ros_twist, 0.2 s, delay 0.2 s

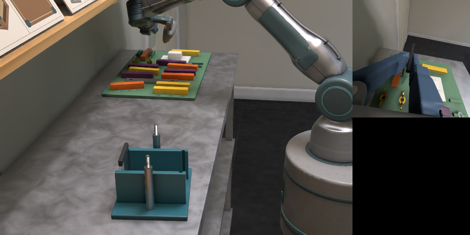R 769 -281 128, 27 -85 -44, -96 -25 -11, 7. Base. Camera -118 1296 574, 41 -81 -41, -90 -44 -2

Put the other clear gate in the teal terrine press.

twist: {linear: {x: -0.172, y: 0.169, z: 0.036}, angular: {x: 0.33, y: -0.81, z: -0.24}}
gripper: {position: 0.000}
cmd_vel: {linear: {x: 0.000, y: 0.000}, angular: {z: 0.00}}
